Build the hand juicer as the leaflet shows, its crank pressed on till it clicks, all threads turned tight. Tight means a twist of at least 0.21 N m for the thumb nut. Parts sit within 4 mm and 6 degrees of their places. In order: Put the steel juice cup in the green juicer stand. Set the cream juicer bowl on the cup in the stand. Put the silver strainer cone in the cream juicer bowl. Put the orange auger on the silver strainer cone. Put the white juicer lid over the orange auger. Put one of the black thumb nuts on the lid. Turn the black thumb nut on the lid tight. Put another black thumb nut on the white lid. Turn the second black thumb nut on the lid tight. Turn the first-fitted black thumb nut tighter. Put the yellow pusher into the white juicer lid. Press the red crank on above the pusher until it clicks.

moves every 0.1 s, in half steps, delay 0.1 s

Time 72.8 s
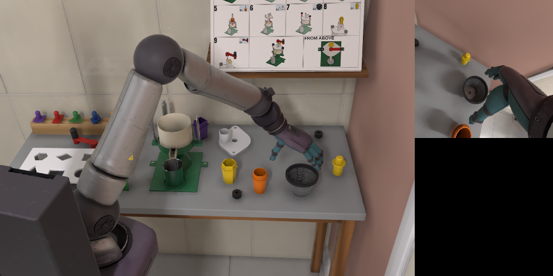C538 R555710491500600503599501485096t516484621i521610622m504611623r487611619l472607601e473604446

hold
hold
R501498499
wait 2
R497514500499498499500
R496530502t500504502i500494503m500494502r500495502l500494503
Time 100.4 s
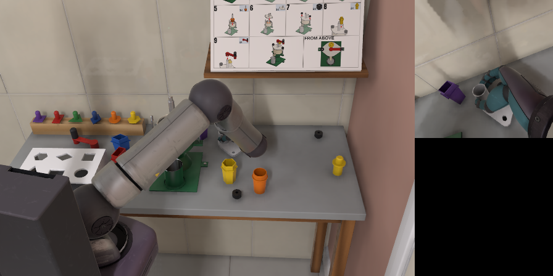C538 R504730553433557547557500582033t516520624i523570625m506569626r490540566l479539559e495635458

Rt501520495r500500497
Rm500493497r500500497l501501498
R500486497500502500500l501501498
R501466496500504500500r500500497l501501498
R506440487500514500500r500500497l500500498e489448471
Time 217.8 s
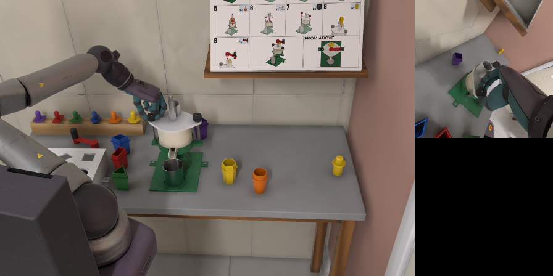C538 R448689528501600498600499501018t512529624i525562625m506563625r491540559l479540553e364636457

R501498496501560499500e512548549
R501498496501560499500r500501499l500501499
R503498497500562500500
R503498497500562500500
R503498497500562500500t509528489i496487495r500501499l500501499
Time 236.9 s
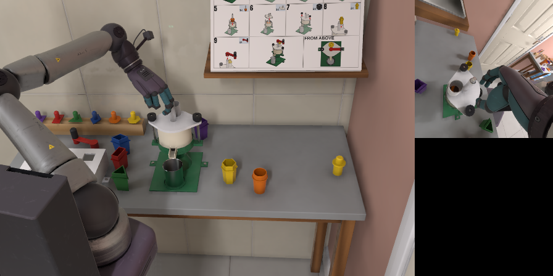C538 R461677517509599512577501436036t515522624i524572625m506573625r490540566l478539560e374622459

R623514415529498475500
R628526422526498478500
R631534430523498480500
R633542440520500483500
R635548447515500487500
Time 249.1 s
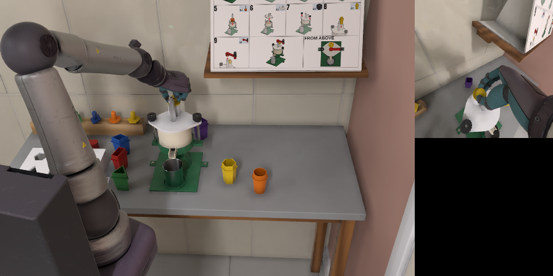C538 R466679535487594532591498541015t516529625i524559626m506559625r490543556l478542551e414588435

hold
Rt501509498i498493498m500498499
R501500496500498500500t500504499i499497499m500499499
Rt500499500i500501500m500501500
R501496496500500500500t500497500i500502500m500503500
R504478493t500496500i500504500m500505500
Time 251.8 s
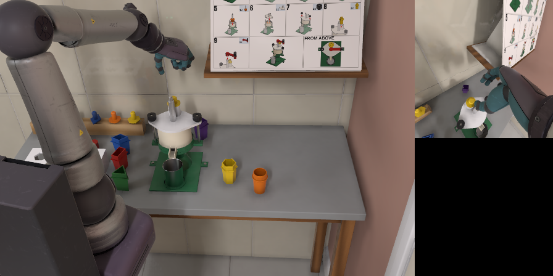C538 R467651532487594532591498542048t515515625i524579626m506579625r490540566l479539560e419572424

R501444496e499444501
R501444496e499444501
R500444497e499444501
R500444497e499444501
R501446499e500444503
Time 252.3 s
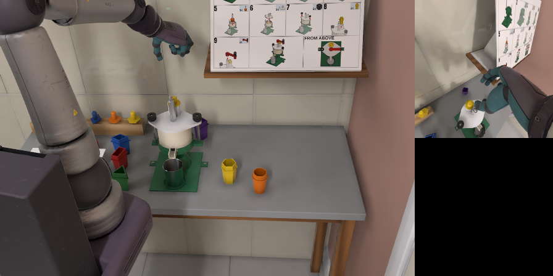C538 R467639531487594532591498542048t515515625i524579626m506579625r490540566l479539560e419559424

R501452499e497444506
R503464497e496454507
hold
hold
hold
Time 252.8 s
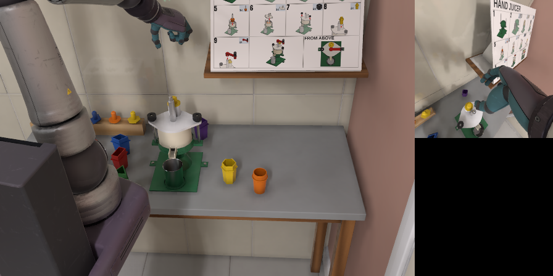C538 R467631532487594532591498542048t515515625i524579626m506579625r490540566l479539560e418551425

hold
R500498497
R494500503500498500500
R481506512499492499500
R463516526500484497500
R442530540500474494500
R420546552500466494500
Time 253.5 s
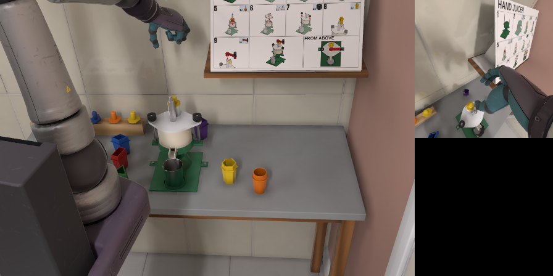C538 R465632533486594531589498545048t515515625i524579626m506579625r490540566l479539560e417551426

R401562561500458494500
R384580568500454494500
R373598568501450496500e477528579
R366616564500448497500e480536590
R361632558501450499500e488542597
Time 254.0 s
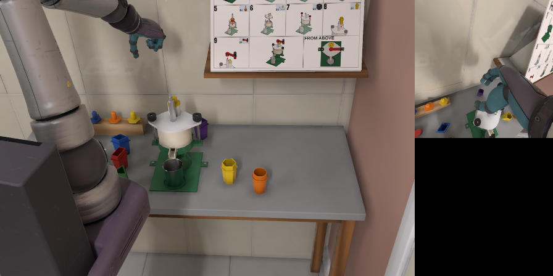C538 R445645546482595526573495568048t515515625i524579626m506579625r490540566l479539560e413555438

R363644546501452501500e496548602
R367652533503458503500
R376652520503464506500
R388650507503472506500e529564602
R398642496502480507500e536568597
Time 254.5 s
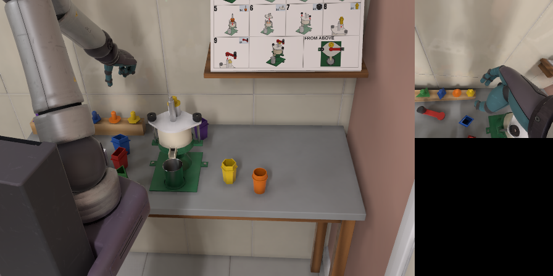C538 R415677555474595519546495588048t515515625i524579626m506579625r490540566l479539560e413567462

R412632487502486507500e541568591
R424618480500492506500e546568583
R438602473499498504500e549564571
R450586471496502504500e548560560
R460570472494504503500e545554549
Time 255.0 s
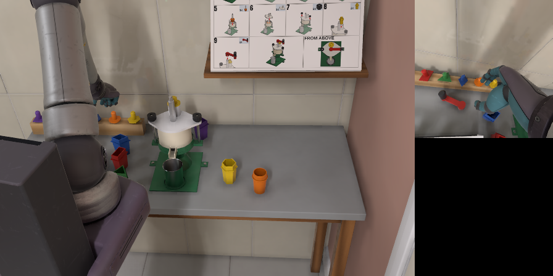C538 R398702553470594517539496592048t515515625i524579626m506579625r490540566l479539560e421580478

R469554475494504503500e537546539
R476540478496504502500e530536530
R485524484497502500500e521524519
R492512490
hold
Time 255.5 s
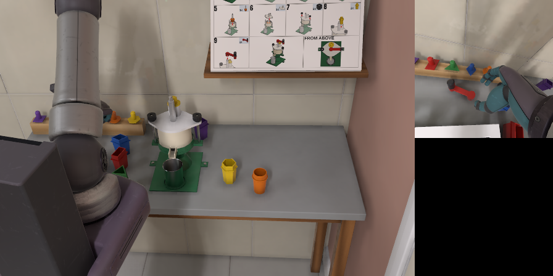C538 R393711549469594515542499591048t515515625i524579626m506579625r490540566l479539560e427586483

hold
hold
R500520503
R499542510
R498568517499500501500
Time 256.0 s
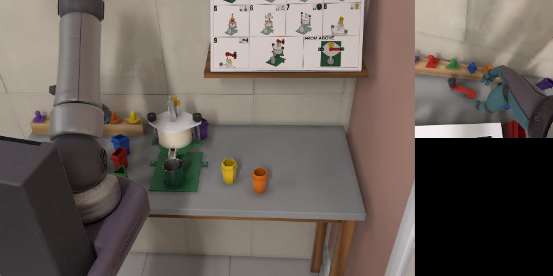C538 R392713549469594514542500591048t515515625i524579626m506579625r490540566l479539560e427587484

R495580520t500506500i500494500m500495500
R491582519
R487576515i500493500m500495500
R485562511t500505500i500493500m500495500
R486548506t500505500i500493500m500495500
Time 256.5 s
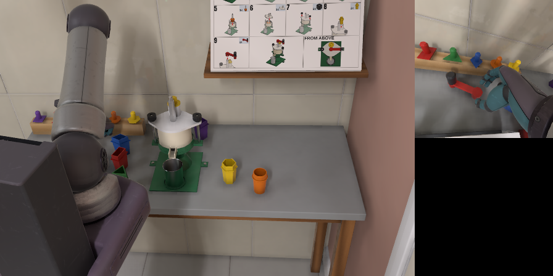C538 R390730553469594514542501591035t515521625i524571626m506573625r490540566l479539560e426603492

R492528503t500505500i500493500m500495500
R497514500t500505500i500493500m500495500
Rt500505500m500495500
Rt500500499i500498499m500495500
Ri499499499m500495500
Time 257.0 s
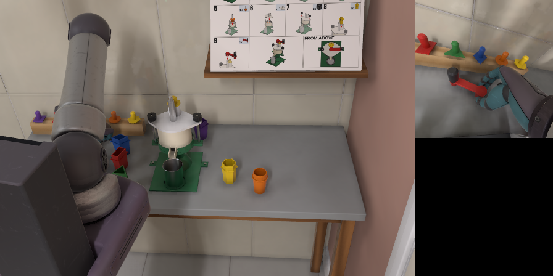C538 R389734554469594514542500591025t515525625i525565627m506566625r490540566l479539560e425607494

Rt500506499i499494499m500499500
Rt501516497i499491498m500497498r500500498l500501498
Rt501522495i499489497m500495497r500500497l501500497
Rt502524493i498487496m499492496l501500497
Rr500500497l501501497
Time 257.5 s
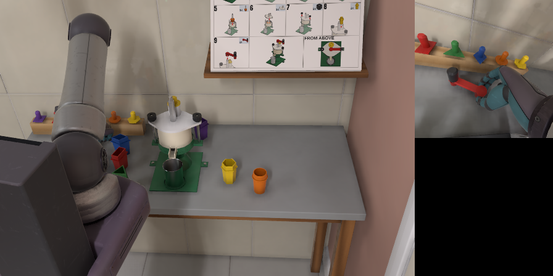C538 R389734554469594514542501591022t515527625i525564626m507564625r490540563l479539558e425607494

R503488497500504500500i497486496r500500497l501500497
R507468493500508500500t501516496i498489497m500495498l500500498
R516442488500516500500r500500497l500500498
R532418480500530500500t502516496l500500498e493426466
R547404472500542500500r500501497l500501498e491412457
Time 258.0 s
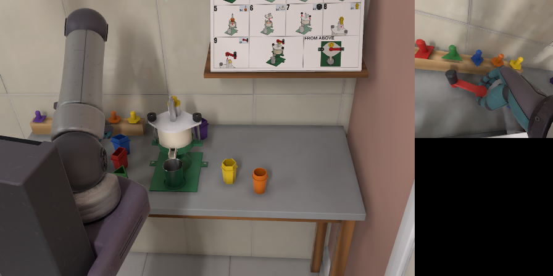C538 R391727553470594516549501587022t514527625i525564626m506564625r491540559l479540554e424600491

R559398465500554500500
R568396461500560500500t503518495i497488496m500494498l500501499
R572398460500564500500t503520494i497487495m500493497r499501499l500501499
R575400460500564500500t504522493i497486495m500492497l500501499
R580402459499564499500r499501499
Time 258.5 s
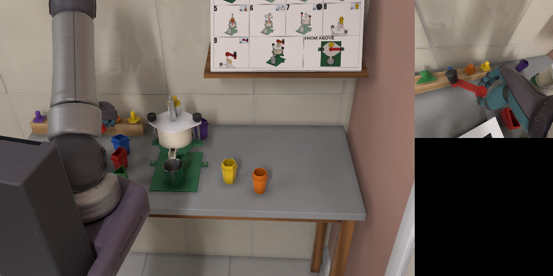C538 R404707546478594527579500562022t515527625i524564626m506564624r490541557l478541552e423583480

R587402460499564499500r500502499
R595402464499566499500
R602404465500566500500
R606408467500566500500
R603416464500566500500
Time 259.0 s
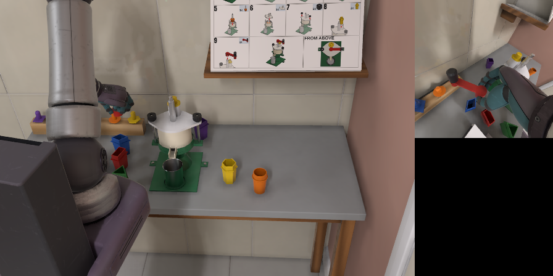C538 R423688540492594534598500522022t515527625i524564626m506564624r490543556l478542551e429570469

R596426463499566501500
R585434463499564501500
R575442465500564500500
R568446467499564499500
R560450473501566499500
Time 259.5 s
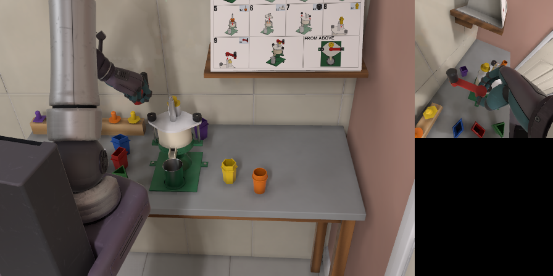C538 R441675533507594534597501477022t515527625i524564626m506564624r490543556l478542551e433565462

R554452476500566500500
R549458482500566500500
R542462487500564500500
R538468488500564500500
R535472491500564500500
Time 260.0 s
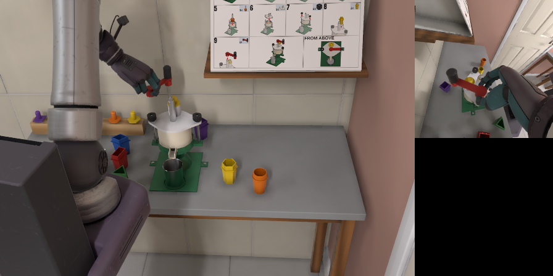C538 R450667530520594528580501440022t515527625i524564626m506564624r490543556l478542551e435566463

R532476491500564500500
R529480492500564500500
R529482492500564500500
R529484492500564500500
R528486493500564500500
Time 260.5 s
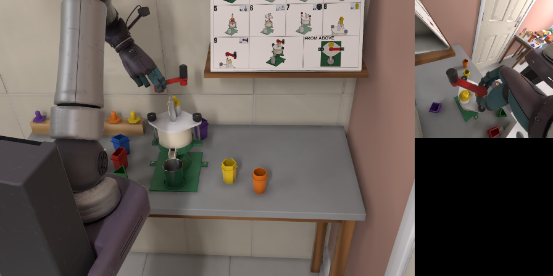C538 R456663528530594516547501411022t515527625i524564626m506564624r490543556l478542551e437570468

R528488493500562500500
R525492493500558500500
R522496493500552500500
R520502493500546500500
R515508495500536500500
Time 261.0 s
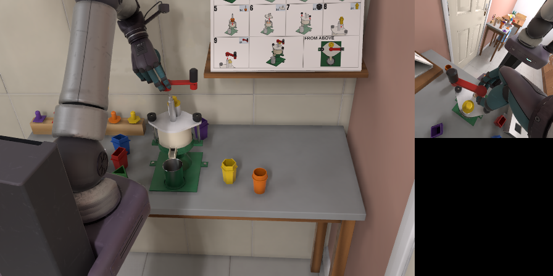C538 R462662527534594502504500400022t515527625i524564626m506564624r490543556l478542551e441577474

R513514495500528500500
R508514497500518500500
R506510497
hold
R503500497500502500500
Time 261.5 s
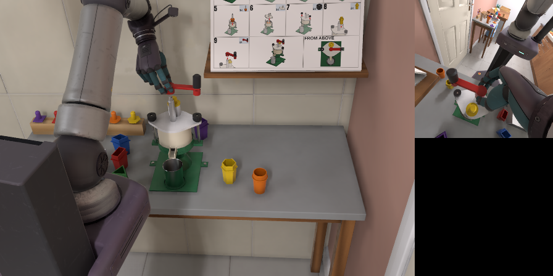C538 R463664526534594497491500400022t515527625i524564626m506564624r490543556l478542551e443579476

hold
hold
R500500497
R500504497500498494500
R498508496501498490500
R498512496499496489500
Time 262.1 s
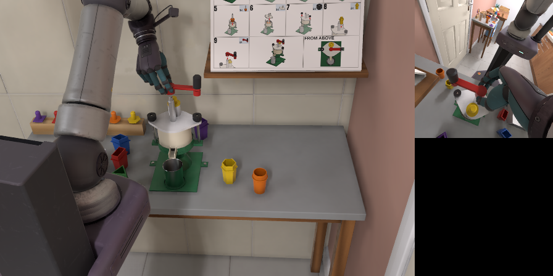C538 R463664526535593497491500400022t515527625i524564626m506564624r490543556l478542551e443580477

R498514496501498490500
R500514497
R500514497t502522493m500493498
R500514497t502519495i498487496m500495499
R500514497t502516496i498489497m500496500
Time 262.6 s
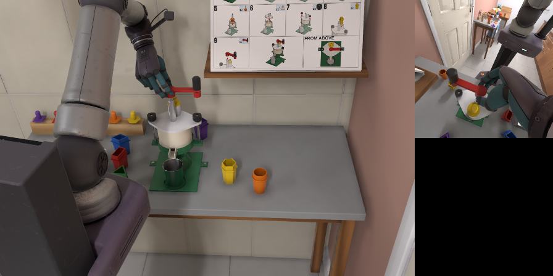C538 R463667526540592498492501400022t515527625i524564626m506564625r490543556l478542551e442581478

R500514497m499496499
R503514497
R503514497i498488496m500495498e493508507
R503512497
R500508497
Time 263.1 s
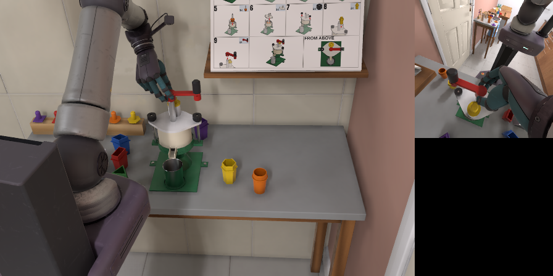C538 R463670526540591498492501400022t515527625i524564626m506564625r490543556l478542551e442582479

R500504497
Rt502518495
R501498499t502520494i498487496m499494498
Rt502521494
Ri497486496
Rm500494498
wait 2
R500500497499498499500t503520494
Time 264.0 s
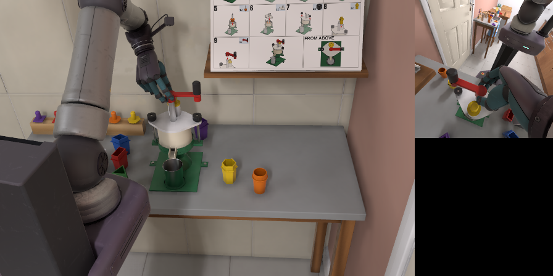C538 R463671526540592498492501400022t515527625i524564626m506564625r490543556l478542551e441582479

Rt503526491i497483494m500491496
R500506497t504527490i497482493m500490496
R501510496
R503514497t504529489i497481493m500490496
R503518497t504532488i497480493m499488496
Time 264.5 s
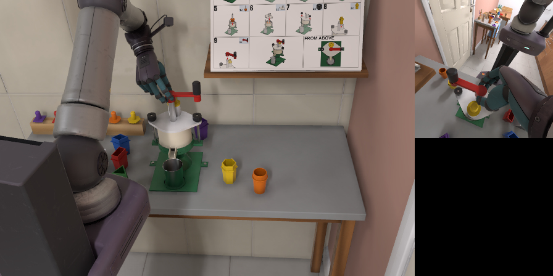C538 R463671526541591497493500400021t515527624i524564626m506563624r490543556l478542551e441582479

R501520499t504536486i496478492m499487495
R501522499t504537484i496477491m499486494
R503524497i496478492m500485493
R503524497
hold
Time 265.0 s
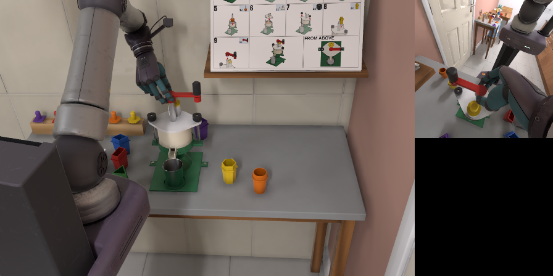C538 R463672526542591497493500400021t516528624i525564626m506563624r490543556l478542551e440583480

R503522497
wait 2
R503512497
R503504497
R503496497
R503490497t502528490i497483494m499488495
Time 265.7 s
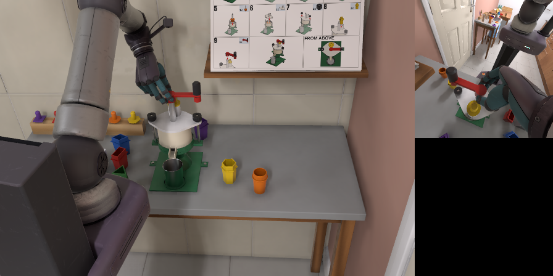C538 R463672526541591497493500400021t516528624i525564626m506563624r490543556l478542551e440583480

R503490497t501510498i499494499m500496499
R503490497501502501500t501499500i500501500m500501500
Rt501497500i500503500m501503500
R501494496500500500500t501495499i500505499m500505499
Rt500490500i499512499m500513500r500498503l500499501
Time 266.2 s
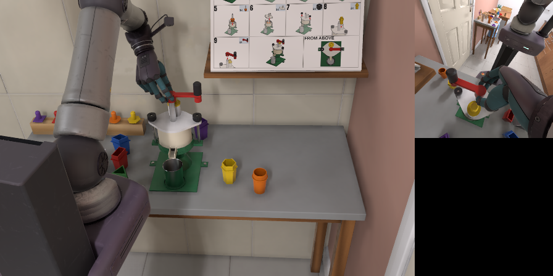C538 R463671526541591497492500400026t516525624i525567627m506566625r490543556l478542551e441582479

R500496497500500500500t500492500i499510499m500509501r500497504l500498505
R494476497t499496500i499505499r500499505l500499504
R486454498r500499503l500499503
R483436492501498499500r500500502l501500502
R484432482500496497500t500495500i500505500m500506500r500500502
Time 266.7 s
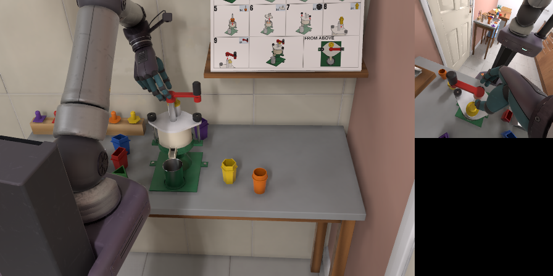C538 R462666526541591497492500400043t515518624i524576625m507575625r490541561l478540556e440581478

R498440463500492494500t500489500i500511500m500511500r500500502l501500502
R513452444500488492500r500500502
R533470416501482487500r500500502l500500502
R547486394499476483500r500500502
R557504381500470479500r500500502
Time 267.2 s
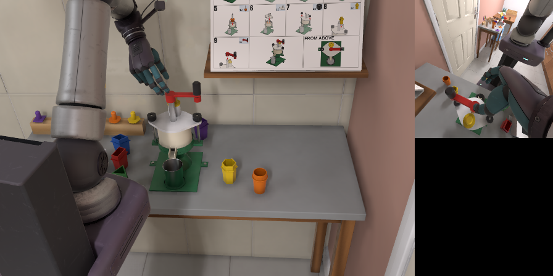C538 R463656517546589501500501400064t515507624i524587625m507586625r490541564l479540558e439571469

R558518380500468476500l500499501
R554526390503470476500
R551528403503472479500
R544524419503478481500
R535520435502482486500
